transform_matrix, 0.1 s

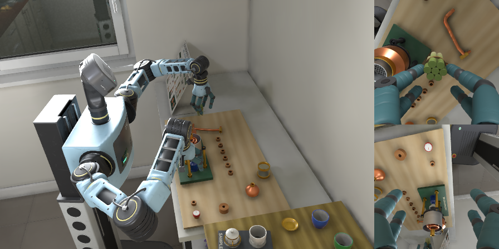R 349 -64 259, -3 34 -94, -100 -9 0, 99, tips 19 -58 131, 19 57 131, -19 58 131, -19 -58 131. L 381 401 202, 2 1 -100, 64 77 2, 28, tips 20 20 131, 19 -24 132, -19 -31 131, -19 30 131. Base. Camera 521 -1026 1110, -13 81 -57, 99 10 -8
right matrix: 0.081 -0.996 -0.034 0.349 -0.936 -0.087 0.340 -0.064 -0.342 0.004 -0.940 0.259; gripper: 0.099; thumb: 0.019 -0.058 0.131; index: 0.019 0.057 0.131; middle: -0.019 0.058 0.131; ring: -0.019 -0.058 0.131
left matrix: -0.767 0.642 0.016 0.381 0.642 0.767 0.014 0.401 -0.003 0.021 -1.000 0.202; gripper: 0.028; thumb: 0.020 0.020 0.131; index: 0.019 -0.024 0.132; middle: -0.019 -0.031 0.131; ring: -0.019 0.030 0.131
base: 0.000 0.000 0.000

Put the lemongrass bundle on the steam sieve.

right matrix: 0.081 -0.996 -0.032 0.349 -0.936 -0.087 0.341 -0.064 -0.342 0.003 -0.940 0.259; thumb: 0.019 -0.057 0.131; index: 0.019 0.058 0.131; middle: -0.019 0.057 0.131
left matrix: -0.799 0.601 0.002 0.349 0.601 0.799 -0.001 0.339 -0.002 0.000 -1.000 0.223; gripper: 0.014; thumb: 0.020 0.017 0.131; index: 0.019 -0.019 0.131; middle: -0.019 -0.030 0.131; ring: -0.019 0.030 0.132
